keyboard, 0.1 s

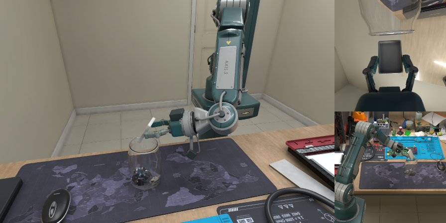R -48 294 492, -94 28 21, -22 -1 -98, 49. Camera 1232, 0 44 90, 100 0 0

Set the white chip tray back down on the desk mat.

> d15 r2 w2 k1 q1 l3 x8
